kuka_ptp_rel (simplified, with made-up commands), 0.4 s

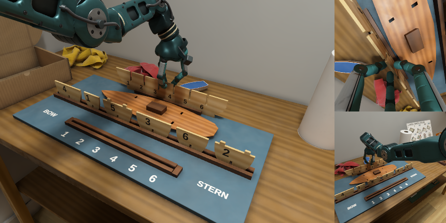R joints 5 53 41 -31 -77 -114, 664 -94 88, 1 9 -100, -38 92 8, 20, tips 0 -18 152, 16 9 152, -16 9 153. Torso joints 753. Camera 7 -351 452, 77 30 -56, 38 -92 3

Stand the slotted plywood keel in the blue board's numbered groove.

PTP_REL {A1 0.08, A2 0.24, A3 -0.60, A4 -0.01, A5 0.34, A6 0.13}
GRIP(12.5)
SET_thumb({thumb_x 0.0, thumb_y 4.1, thumb_z 0.0})
SET_index({index_x -3.8, index_y -2.0, index_z -0.7})
SET_middle({middle_x 4.5, middle_y -2.8, middle_z -1.1})
